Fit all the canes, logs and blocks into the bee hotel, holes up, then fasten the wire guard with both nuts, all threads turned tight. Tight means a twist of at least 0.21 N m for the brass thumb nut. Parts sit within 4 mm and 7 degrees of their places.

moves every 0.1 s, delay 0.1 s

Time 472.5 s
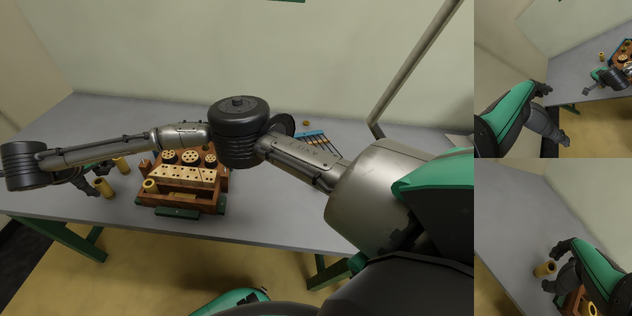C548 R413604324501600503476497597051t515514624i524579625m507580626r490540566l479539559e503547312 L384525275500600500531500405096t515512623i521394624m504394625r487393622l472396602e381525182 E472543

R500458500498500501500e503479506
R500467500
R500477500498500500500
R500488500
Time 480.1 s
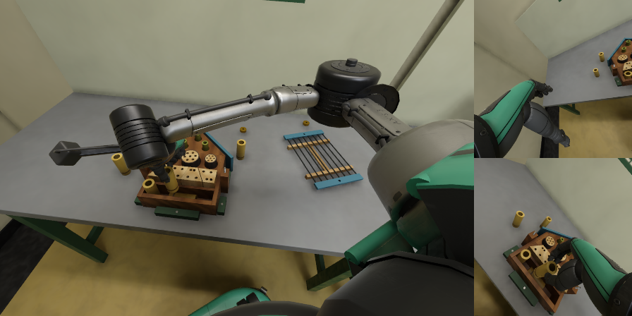C548 R461588321501600500476500597024t515528624i523567625m507568625r490543557l478542552e546539330 L384525275500600500531500405096t515512623i521394624m504394625r487393622l472396602e381525182 E472543

R499502500
hold
hold
hold
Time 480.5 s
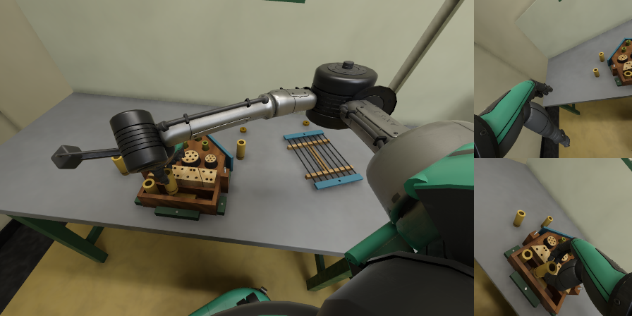C548 R461590321501600501476500597024t515528624i523567625m507568625r490543557l478542552e545540330 L384525275500600500531500405096t515512623i521394624m504394625r487393622l472396602e381525182 E472543

R500501501
R500503501
R500505501
R500507500500500501500
R500508500
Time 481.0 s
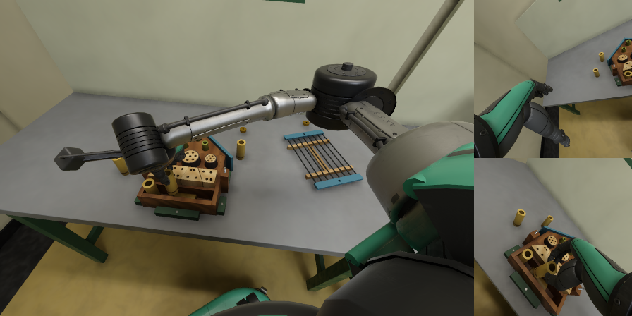C548 R461591321501600500476500597024t515528624i523567625m507568625r490543557l478542552e546540330 L384525275500600500531500405096t515512623i521394624m504394625r487393622l472396602e381525182 E472543

R501507500e501500500
R501504500
Rt501507499i500498500m499496499
hold
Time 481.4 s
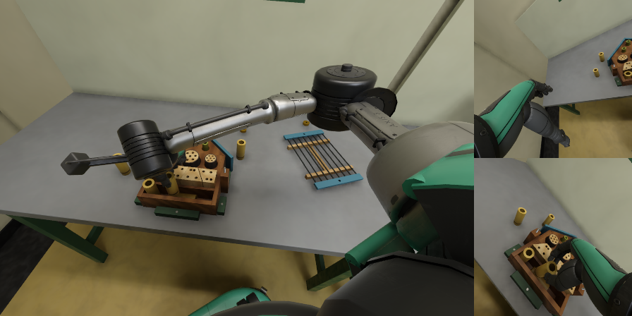C548 R461593321500600500476500597024t515528624i523567625m507568625r490543557l478542552e546541330 L384525275500600500531500405096t515512623i521394624m504394625r487393622l472396602e381525182 E472543

hold
R500504500t501506498
R499509500500500499500t500504499m500497499r500500501
R499514500t500503499i500498499m500498499r500499502l501499501
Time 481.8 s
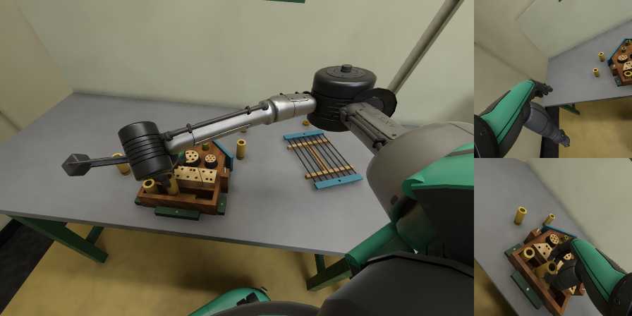C548 R461595321501600500476500597024t516529624i524567626m506568625r490543557l478542552e546541330 L384525275500600500531500405096t515512623i521394624m504394625r487393622l472396602e381525182 E472543

R500516500l501499502
R500511499t500505499
R500505500t500507499m500496499
Rt500509498i499498500r500501499l500501499
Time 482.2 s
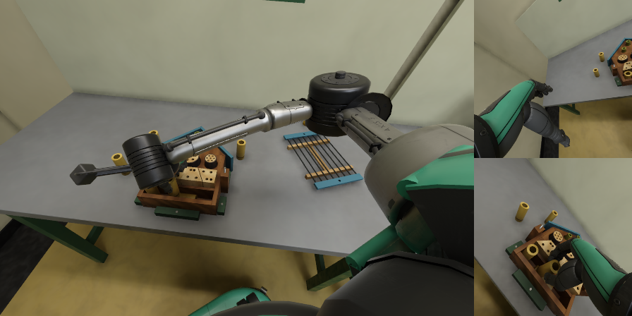C548 R461599321501600501476500597024t515528624i524566625m506568625r490542559l479540554e545544329 L384525275500600500531500405096t515512623i521394624m504394625r487393622l472396602e381525182 E472543

Rt500509498i499497500m500495499r500501498l500501498
Rt500510497i499496499m500494498
Rt500510497i499495499m500493498r500501498
R500500500t500509498i500496499m500494498l500500499
R501495500
R501489499
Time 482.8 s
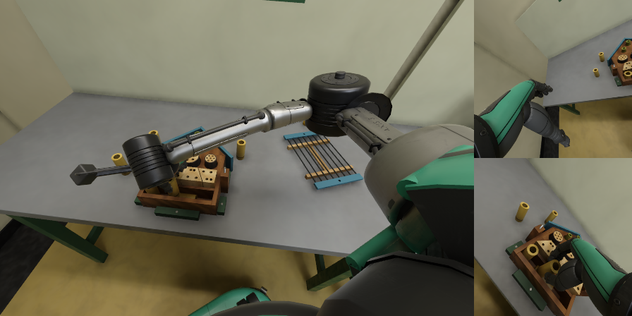C548 R461599321501600501476500597023t515529624i523566625m506567625r490543556l478542551e545544329 L384525275500600500531500405096t515512623i521394624m504394625r487393622l472396602e381525182 E472543

R500481500
R500477500t500508498i499498500m500495499e500488502
R500481500t500507498m500496499
R500488500
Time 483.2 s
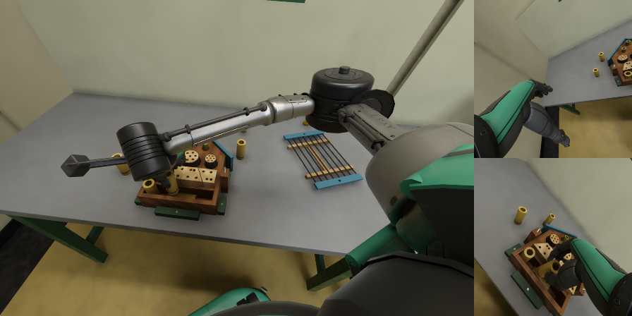C548 R461593321501600500475500597023t515529624i524566625m506568625r490543556l478541551e546541330 L384525275500600500531500405096t515512623i521394624m504394625r487393622l472396602e381525182 E472543

R500494500t500506499r500499501l501500501
R500497500t500505499i500498499m501496499
Rr500499502l501499502
R500499500t500505499m500497499
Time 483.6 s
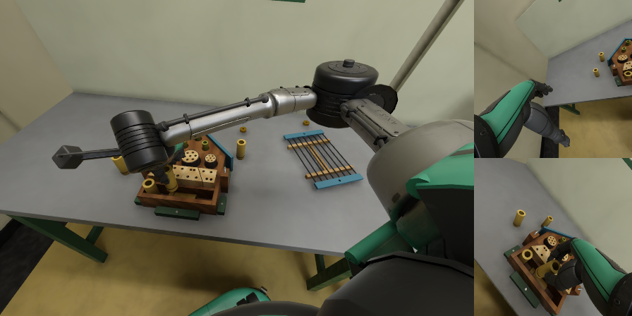C548 R461590321501600500476500597023t515528625i524566625m506568625r490542557l478541552e545539330 L384525275500600500531500405096t515512623i521394624m504394625r487393622l472396602e381525182 E472543

Ri499499500r500500502
Rt500506499m500496499l500500501
hold
Ri500498499r500500499
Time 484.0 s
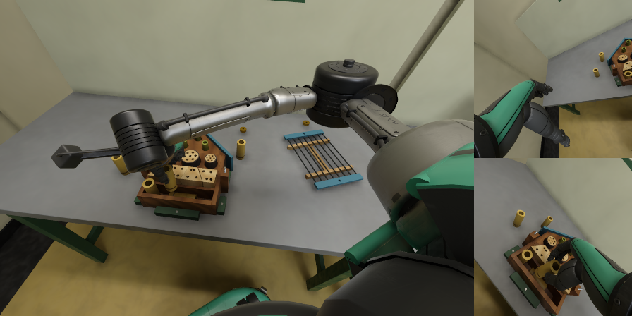C548 R461590321501600500476500597024t515528625i523567625m506568625r490542559l479540553e545539330 L384525275500600500531500405096t515512623i521394624m504394625r487393622l472396602e381525182 E472543

R500498500t500505499
R500492500t500504499i500499500m500497499r499500500
R498484500
R489473500t500505499r500499501
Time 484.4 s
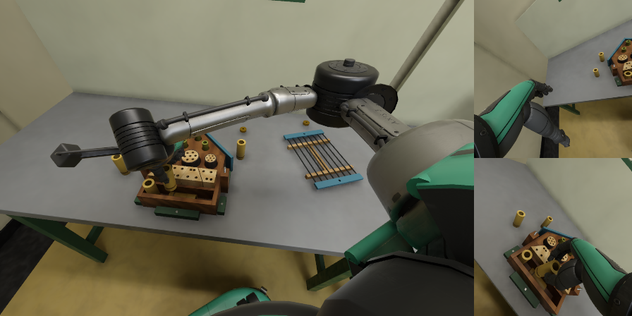C548 R461588321501600500476500597024t515528625i524567625m507568625r490542559l478541554e545539330 L384525275500600500531500405096t515512623i521394624m504394625r487393622l472396602e381525182 E472543

R477466501
R459472501e461485496
R445484502500500499500t500504499r500500501l501500501e449488491
R437495503e443493485
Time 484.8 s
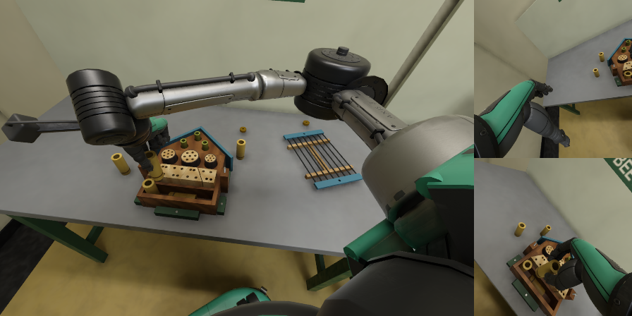C548 R452577322501600500476500597024t515528625i524567626m507568625r490541560l478541554e536534329 L384525275500600500531500405096t515512623i521394624m504394625r487393622l472396602e381525182 E472543

R436502503501500499500t500503499r500500501e444498480
R442515503r500500501e451504478
R452529502t500504499e459511478
R471545502502500501500t500506499m500496499e477519485
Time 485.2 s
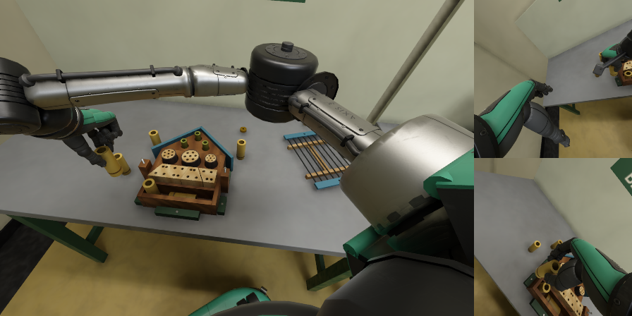C548 R427578323504600501476500597024t515528624i524567626m507568625r490541561l479540555e514532322 L384525275500600500531500405096t515512623i521394624m504394625r487393622l472396602e381525182 E472543

R489553501t500507498i500498499r500500499l500500499e490524492
R500551501m500496498r500501498e499524496
R501541500l500500498e500519497
R501526500t500508498i499497499m500495498r500501498
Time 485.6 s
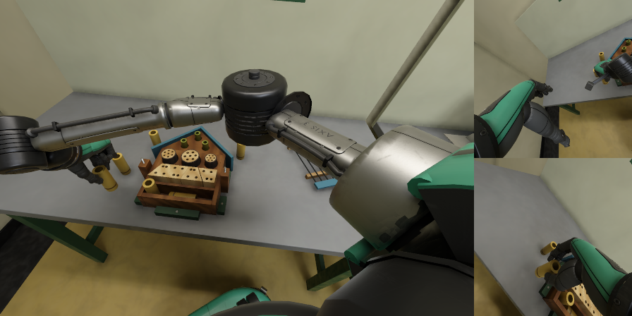C548 R420597323504600502476499597024t515529624i524567625m507568625r490542560l479540554e508541317 L384525275500600500531500405096t515512623i521394624m504394625r487393622l472396602e381525182 E472543

R501516499500500500500t501511497i499495499m499493498r499500498l500501498
R500506500t501514497i499494499m499492498r499501498
R500504500r500501498
Rl500500499
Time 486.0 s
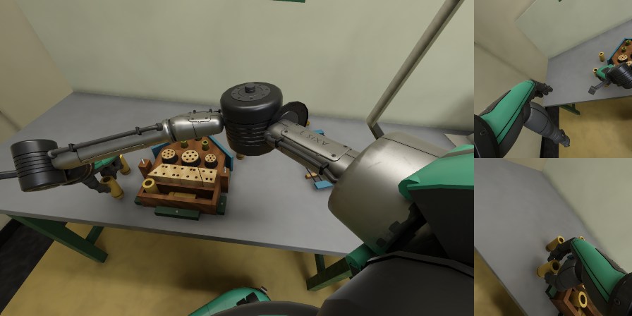C548 R420605323503600502476499597023t515529624i523566625m506567625r490542558l478541552e507544316 L384525275500600500531500405096t515512623i521394624m504394625r487393622l472396602e381525182 E472543

Rt501511497i499496499m500494498
Rt500508498i500497499m500495498
Rt500506498i500498499m500496498
Rt500505499l501500501
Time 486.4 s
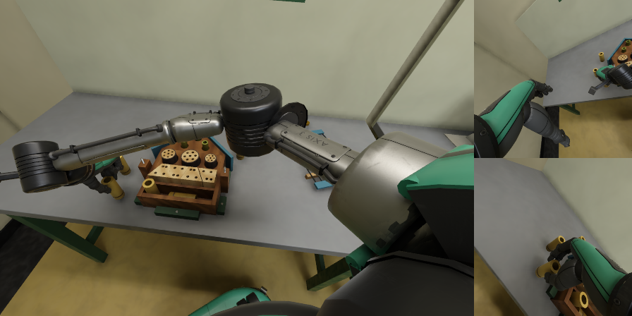C548 R420605323503600502476499597023t515529624i523566625m506568625r490543556l478541551e507545316 L384525275500600500531500405096t515512623i521394624m504394625r487393622l472396602e381525182 E472543

Rt500505499i500499500m500497499r500499501
R500500500t500508498i499497500m500495499
R501503501t500511497m500494498
R501506500500500501500t500510497i499496499r499501499
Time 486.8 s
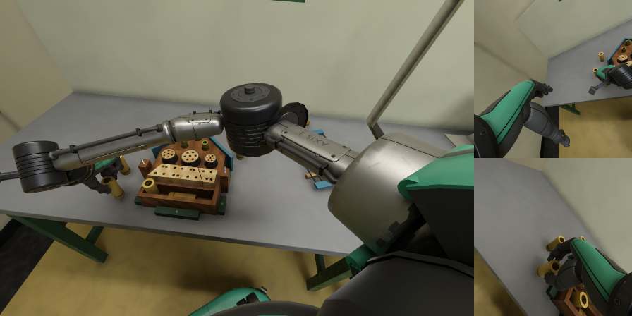C548 R420605323503600502476499597024t515529624i524566625m506568625r490542557l479541552e507545316 L384525275500600500531500405096t515512623i521394624m504394625r487393622l472396602e381525182 E472543

R501507500t500508498i500497499m500495498l500500499
R500506500500500501500t500507498
hold
R500502500t500508498
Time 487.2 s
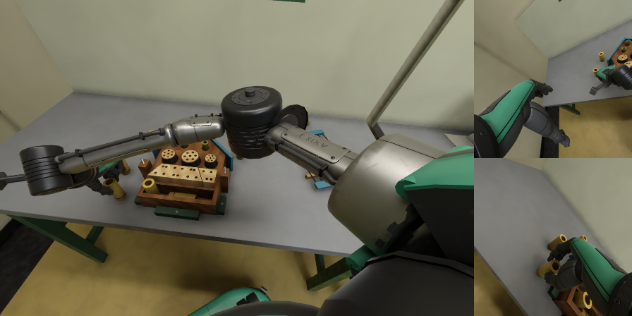C548 R420608323502600502476498597023t515529624i524566625m506567625r490543557l478541551e508546316 L384525275500600500531500405096t515512623i521394624m504394625r487393622l472396602e381525182 E472543

Rt500510498m500494498
Ri499497499
Rr500500499
hold
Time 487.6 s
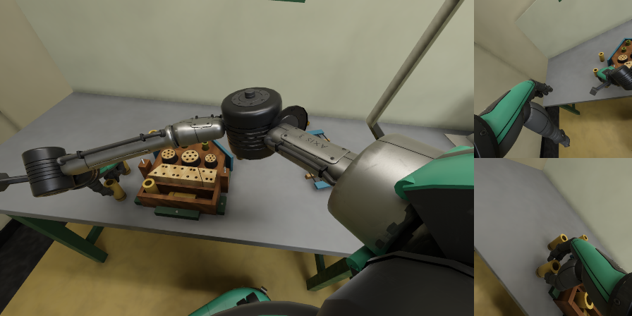C548 R420608323502600502476498597023t515529624i524566625m506567625r490543556l478541551e508546316 L384525275500600500531500405096t515512623i521394624m504394625r487393622l472396602e381525182 E472543

Rt500507499i500498500m500496499
Rt500502500i500499500m500499500
Rt500499500i500501500m500501500r500500501
Rt500499500m500501500
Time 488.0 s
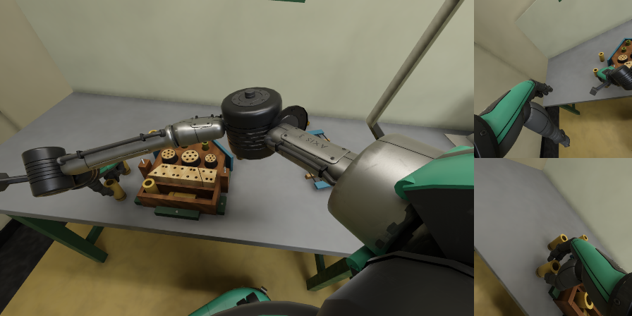C548 R420608323502600502476498597024t515528625i524566625m506568625r490543556l478541551e508546316 L384525275500600500531500405096t515512623i521394624m504394625r487393622l472396602e381525182 E472543

Rt500498500i500502500m500502500
Rt500498500i500503500m500502500
Rt500493500i500506500m500506500r500500501l500499501
Rt500488499i500511500m500511500r500500503l501498503
Rr500498506l501498505
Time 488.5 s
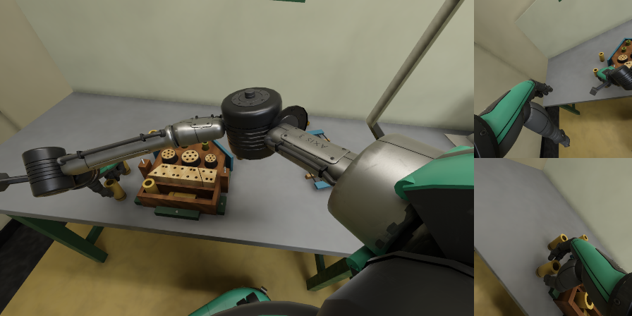C548 R420609323502600502476498597035t514523625i524572625m506573625r490543557l478541552e508546316 L384525275500600500531500405096t515512623i521394624m504394625r487393622l472396602e381525182 E472543

Rt501493500i500506500m500505500r500499504
Rr500500503
Rr500500502l500500502
Rr500500502
Rl500500502
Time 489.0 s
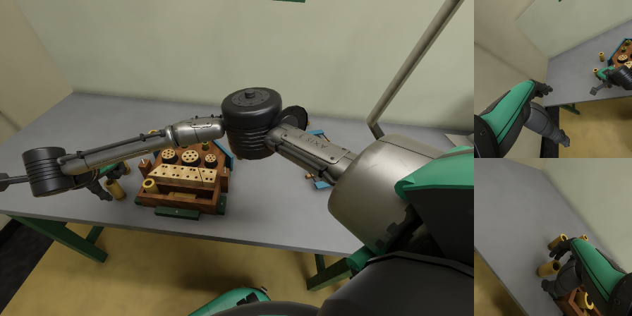C548 R420609323502600502476498597051t515513625i524579625m506580625r490542564l479539557e508546316 L384525275500600500531500405096t515512623i521394624m504394625r487393622l472396602e381525182 E472543

Rr500499501
Rr500499501l500500502
Rr500499501
R500498500r500499501
R501492500
R501483499r500500501l501500500
R500469499
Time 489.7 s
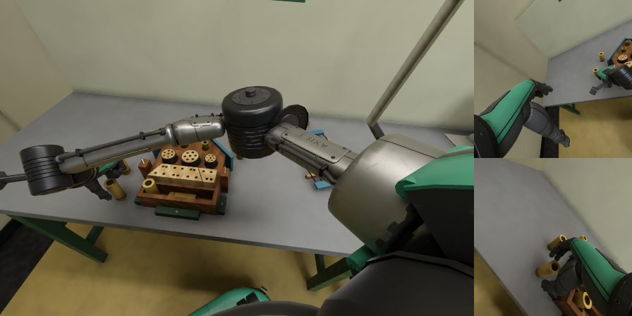C548 R420606323502600502476498597051t515513625i524579625m506580625r490540566l478539560e508546316 L384525275500600500531500405096t515512623i521394624m504394625r487393622l472396602e381525182 E472543

R500459499e501480504
R500456500499500501500e503478505
R500462500498500502500
R500473500
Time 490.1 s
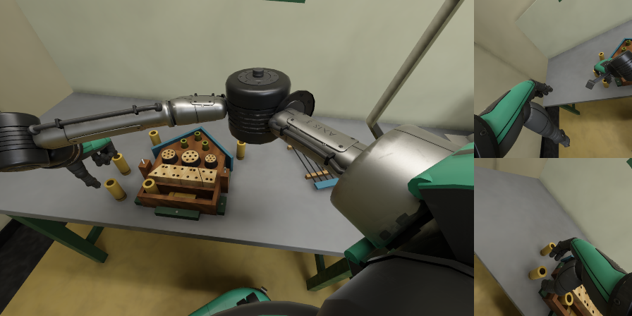C548 R420591323501600502476499597051t515513625i524579625m506580625r490540566l479539560e509539318 L384525275500600500531500405096t515512623i521394624m504394625r487393622l472396602e381525182 E472543

R500483500
R500492500
hold
hold
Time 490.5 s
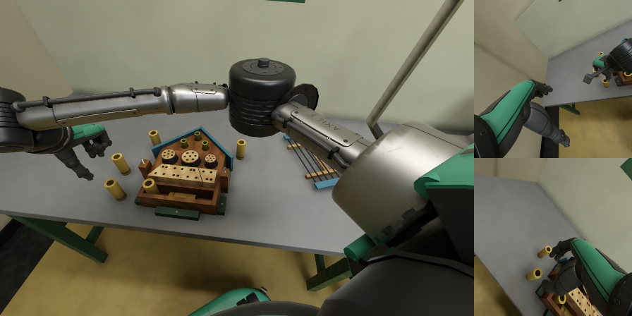C548 R420585323500600501476499597051t515513625i524579625m506580625r490540566l479539560e509536319 L384525275500600500531500405096t515512623i521394624m504394625r487393622l472396602e381525182 E472543

hold
R496501505500498500500t500501500m500499500
R493503510499496500500t500505499i500498500m500498499r500500499l500500499
R495508509499493500500t500502500m500498500r500499500l500501500
R499513504500490500500t500502500i500499500r500499500l500501500
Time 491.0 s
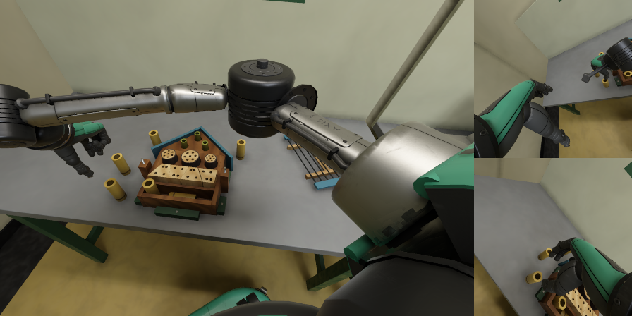C548 R418586326500600500472500596048t515516624i524579625m506579625r490540566l479539559e509536319 L384525275500600500531500405096t515512623i521394624m504394625r487393622l472396602e381525182 E472543

R505521497500489500500t500505500i500497500m500497500r500500499l500500499
R509525491500491500500t500501500i500500501m501500500r500501500l500499500e513509506
R508521492t500504500i500497500m500498500r500501500
R503513496t499499500i500499500r500500501
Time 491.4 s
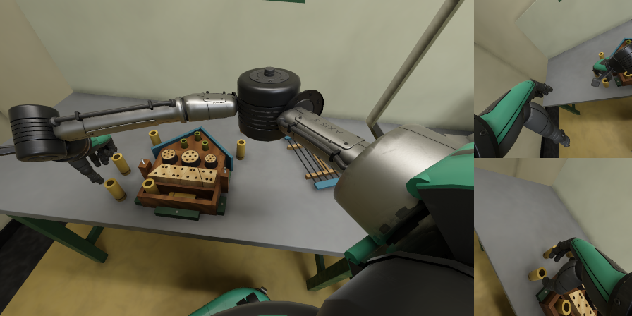C548 R420595324500600500460500591043t515519624i524577626m506577625r490540565l478539559e513540321 L384525275500600500531500405096t515512623i521394624m504394625r487393622l472396602e381525182 E472543

R500507499m500499500
R500504500
Rt500499500
hold
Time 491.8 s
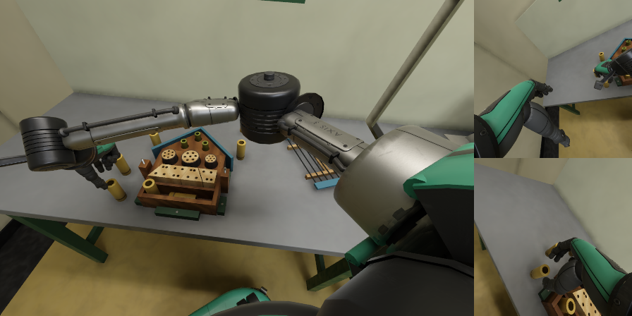C548 R420598323500600500460500592043t515518624i524576625m506576625r490540566l478538559e514541321 L384525275500600500531500405096t515512623i521394624m504394625r487393622l472396602e381525182 E472543

hold
R500499500500499500500
R500501500t500501500i500499500m500499500
R500505501t500505500i500498500m500498500r500500499l501501500
R500511501500500501500t500502500r500501500
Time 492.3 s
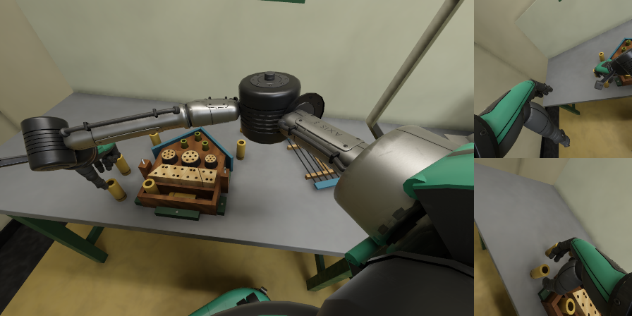C548 R420598324500600500459500591043t515518624i524575625m506576625r490540566l478538559e514541321 L384525275500600500531500405096t515512623i521394624m504394625r487393622l472396602e381525182 E472543

R500515500t500502500r500501500
R501516500t501506499i500496500m500497500r500500499l500500499
R500513500t500503500m500496500r500499500l500499500
R500509500t500504500i500498500m500498500l500499500
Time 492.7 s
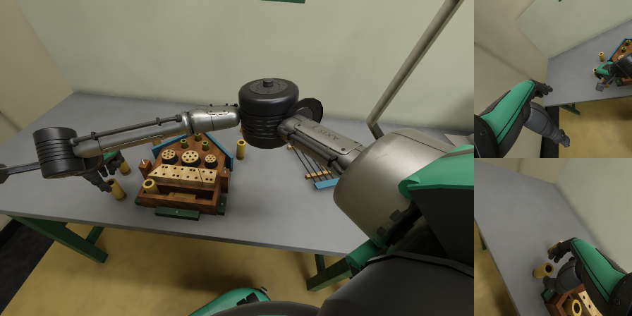C548 R420603324500600500459500591036t515522624i524573625m506574625r490541566l479539559e514544320 L384525275500600500531500405096t515512623i521394624m504394625r487393622l472396602e381525182 E472543

Rt500499500i500499500m500499500r500500501l500500501
Rt500499500m500499500
hold
Rt500504500i500495500m500496500
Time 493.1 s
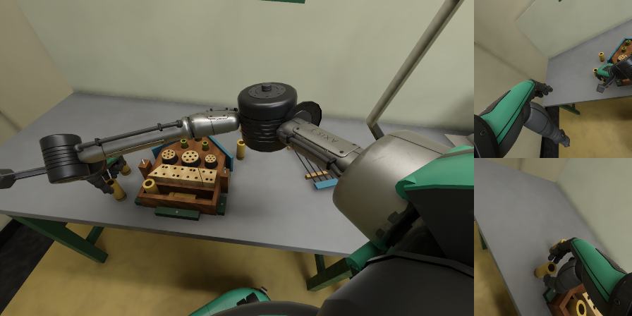C548 R420605324500600500459500591032t515524624i524570625m506571625r490540566l479539560e514546320 L384525275500600500531500405096t515512623i521394624m504394625r487393622l472396602e381525182 E472543

R500500500m500496500
Rt500501500i500499500m500498500
Rt500504499i500498499m500499499r500500499l500500499
Rt501510498i499496499m500497499r500500497l500500497
Rt501514496i499493498m500494498l501500497
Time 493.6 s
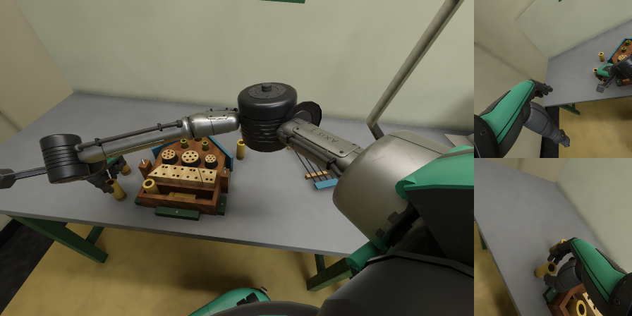C548 R420605324500600500459500591026t515526624i524567625m506568625r490540566l479539560e514546320 L384525275500600500531500405096t515512623i521394624m504394625r487393622l472396602e381525182 E472543

Rt501512497r500500497
Rt501512497i499492498m500494498r500500497l501501497
Rr500500497
Rr500500497l500500498
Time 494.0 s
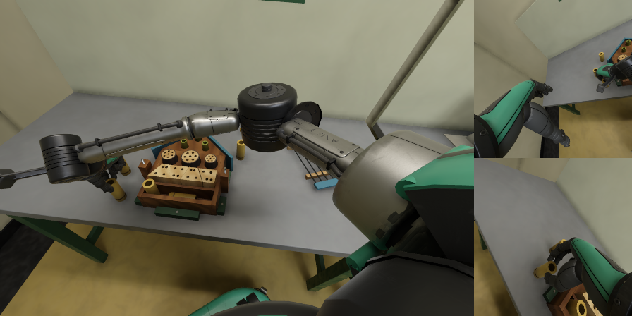C548 R420606324500600500459500591023t515529624i523566625m506567625r490540562l479539556e514546320 L384525275500600500531500405096t515512623i521394624m504394625r487393622l472396602e381525182 E472543

Ri499493498r500500497l500500498
hold
Rr500501497l500501498
hold
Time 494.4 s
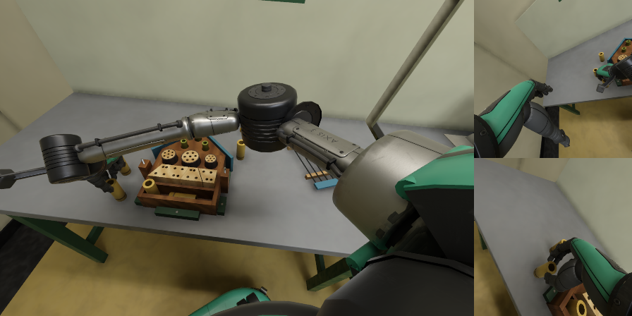C548 R420605324500600500459500591023t515528624i523566625m506567625r490540559l479540553e514546320 L384525275500600500531500405096t515512623i521394624m504394625r487393622l472396602e381525182 E472543

hold
R500494500r499501499l500501499
R500487500
R500473500e500485503
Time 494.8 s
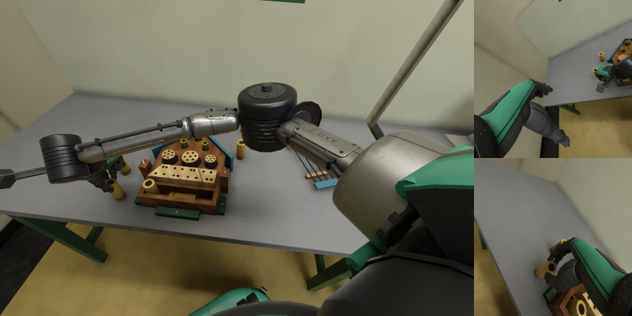C548 R420605324500600500459500591023t515528624i523566625m506567625r490541557l478541552e514545320 L384525275500600500531500405096t515512623i521394624m504394625r487393622l472396602e381525182 E472543

R501462499r500502499e501480504
R502448499e501475504
R506444499500501500500e504475505
R524452499500503500500
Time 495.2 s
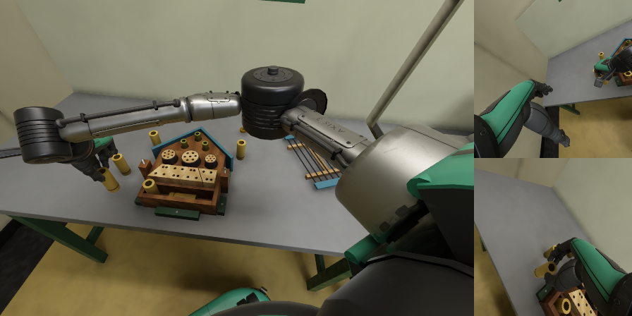C548 R420591324499600500459500591023t515528624i523566625m506567625r490543556l478541551e515538322 L384525275500600500531500405096t515512623i521394624m504394625r487393622l472396602e381525182 E472543

R543467498500505499500
R557482497500507499500
R561494496500508500500e546498514
R561502496499508500500e545501510
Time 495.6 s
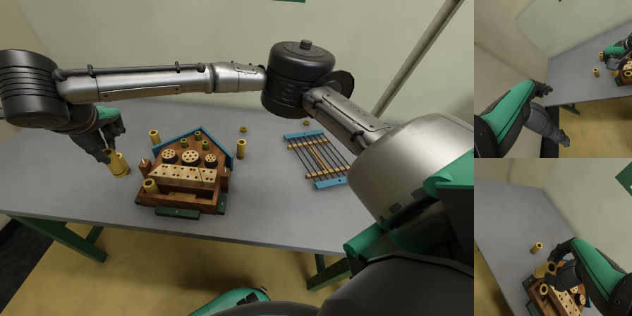C548 R435575323499600500465499594023t515528624i523566625m506567625r490543556l478541551e526532327 L384525275500600500531500405096t515512623i521394624m504394625r487393622l472396602e381525182 E472543

R556506496499507499500e544503507
R545512497499505499500e537506504
R533517498500503499500
R519516499500502499500
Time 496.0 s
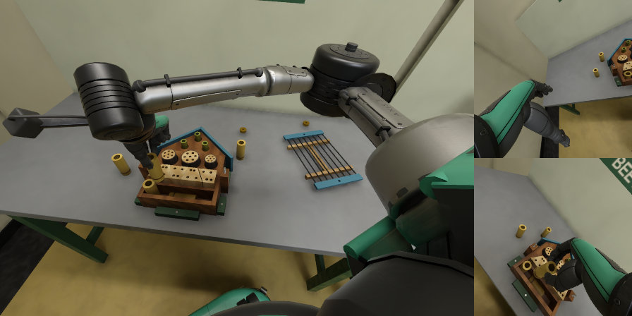C547 R457577321499600500474500596023t515528624i523566625m506567625r490543556l478541551e543533330 L384525275500600500531500405096t515512623i521394624m504394625r487393622l472396602e381525182 E472543

R508511499
R502506500
R501503500
R500501500
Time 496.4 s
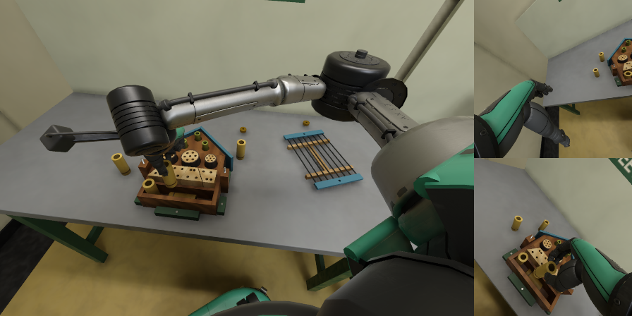C548 R462582321499600500475500597023t515528624i523566625m506567625r490543556l478541551e548536330 L384525275500600500531500405096t515512623i521394624m504394625r487393622l472396602e381525182 E472543

R500501500
hold
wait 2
R501501499
R501504499
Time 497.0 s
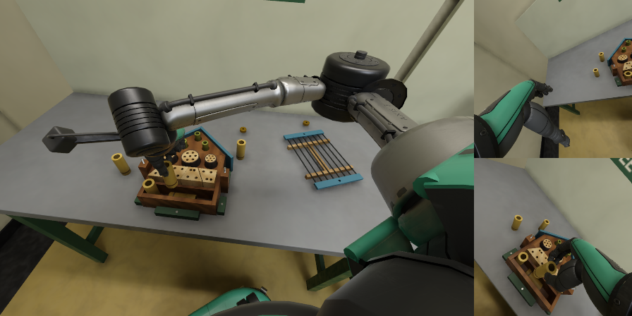C548 R462583321499600500475500597023t515528624i523566625m506567625r490543556l478541551e548536330 L384525275500600500531500405096t515512623i521394624m504394625r487393622l472396602e381525182 E472543

R501508499
R500511500
R499512500
R497511500
